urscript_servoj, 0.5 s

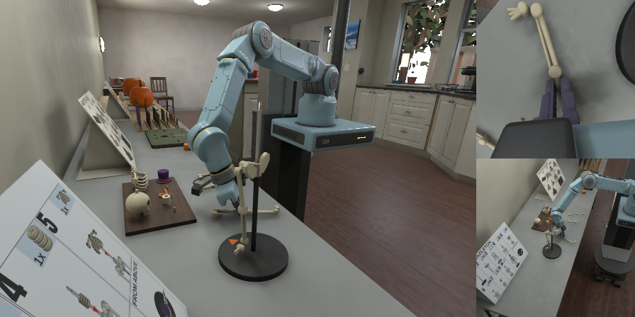R joints 71 70 13 76 -7 59 -151, 365 -476 23, 19 37 -91, 90 -44 1, 7. Torso joints 573. Camera 931 -744 363, -86 40 -31, 41 91 2
servoj([1.2446, 1.2244, 0.2292, 1.3222, -0.1178, 1.0319, -2.6413])
rq_move(229)
set_torso([0.573])

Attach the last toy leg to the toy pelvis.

servoj([1.2477, 1.1831, 0.2329, 1.3434, -0.1249, 1.0557, -2.6394])
rq_move(255)
